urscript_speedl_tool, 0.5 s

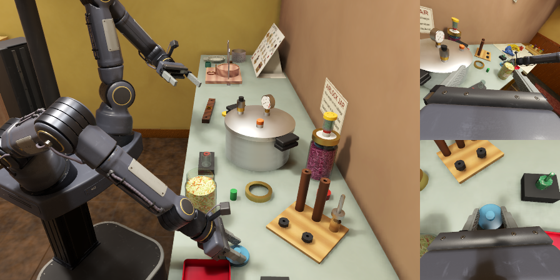R 76 693 574, 70 71 11, 16 0 -99, 49. L -87 424 1106, 61 25 -75, -69 -29 -66, 110. Base. Camera 723, 0 52 86, 100 0 0

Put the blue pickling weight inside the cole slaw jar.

speedl(in_tool([0.000, -0.001, 0.000, 0.00, 0.00, 0.00]), a=5) # right
rq_move(235) # right
speedl(in_tool([0.000, 0.000, 0.000, 0.00, 0.00, 0.00]), a=5) # left
rq_move(0) # left
set_base([0.000, 0.000, 0.000])
